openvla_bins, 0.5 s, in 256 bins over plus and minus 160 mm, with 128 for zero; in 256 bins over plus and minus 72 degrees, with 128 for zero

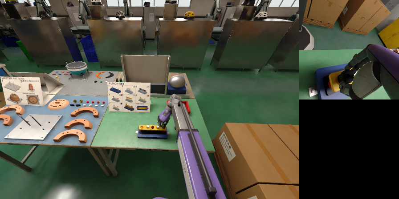R 116 206 944, 0 75 66, -76 43 -49, 27, tips 15 26 122, 21 68 122, 4 68 122, -13 64 120, -28 65 108. Base. Camera 894, 0 -75 -66

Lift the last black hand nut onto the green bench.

127 128 128 128 204 193 110 128 121 128 128 134 128 128 132 128 128 136 128 129 135 128 128 128 128
